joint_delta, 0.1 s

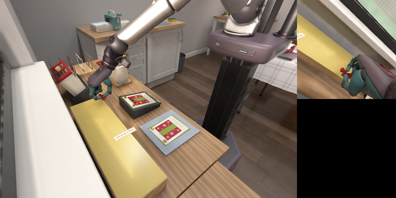R joints 0 72 -40 73 -80 -37 94, 689 -198 94, 0 0 -100, 100 -2 0, 3, tips 18 33 106, 18 58 108, 7 44 64, -10 41 58, -22 41 52. Torso joints 774. Base. Camera 855 337 486, -49 -63 -60, -79 62 0

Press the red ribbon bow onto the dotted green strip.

R435453516601549535447497t500501499i500496498m500500500r500500500l501499500 B500500500
